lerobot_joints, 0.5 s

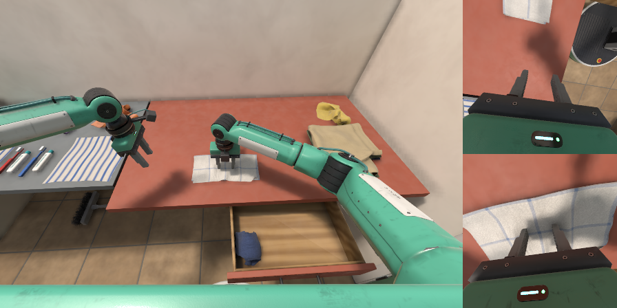R joints 62 9 -74 76 61 -93 62, 614 23 834, 0 0 -100, 0 -100 0, 47. L joints 93 61 -98 112 95 -75 -37, 537 283 976, 2 -18 -98, -100 -6 -1, 46. Torso joints 656. Base. Head 0 48. Camera 133 2 1445, 67 0 -75, 0 -100 0
{"right_j1.pos": 62.2, "right_j2.pos": 9.5, "right_j3.pos": -74.5, "right_j4.pos": 76.4, "right_j5.pos": 60.8, "right_j6.pos": -93.0, "right_j7.pos": 62.2, "right_grip.pos": 43, "left_j1.pos": 92.6, "left_j2.pos": 61.2, "left_j3.pos": -98.2, "left_j4.pos": 111.8, "left_j5.pos": 94.6, "left_j6.pos": -75.4, "left_j7.pos": -37.1, "left_grip.pos": 42, "t1.pos": 655.9, "forward.pos": 0.0, "left.pos": 0.0, "turn_left.pos": 0.0, "pan.pos": -0.1, "tilt.pos": 48.1}

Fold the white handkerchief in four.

{"right_j1.pos": 64.5, "right_j2.pos": 10.8, "right_j3.pos": -74.0, "right_j4.pos": 79.1, "right_j5.pos": 63.2, "right_j6.pos": -95.3, "right_j7.pos": 63.4, "right_grip.pos": 43, "left_j1.pos": 92.6, "left_j2.pos": 61.2, "left_j3.pos": -98.2, "left_j4.pos": 112.0, "left_j5.pos": 94.6, "left_j6.pos": -75.4, "left_j7.pos": -37.0, "left_grip.pos": 42, "t1.pos": 655.3, "forward.pos": 0.1, "left.pos": 0.0, "turn_left.pos": 0.0, "pan.pos": -0.2, "tilt.pos": 48.1}
